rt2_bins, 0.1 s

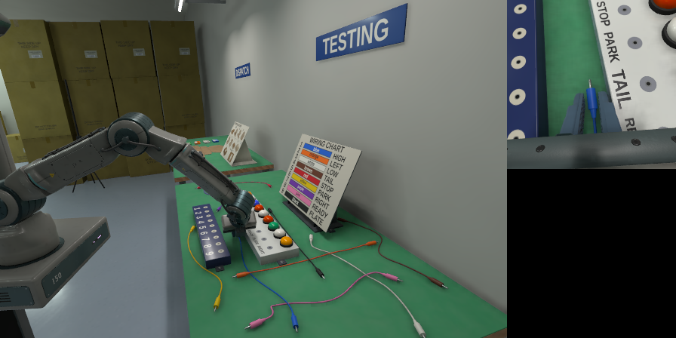R 639 201 17, -13 63 -77, 98 20 1, 17. Base. Camera 718 -691 514, -1 96 -28, 100 -1 -6

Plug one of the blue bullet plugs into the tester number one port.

0 128 128 128 128 128 128 215 128 128 128
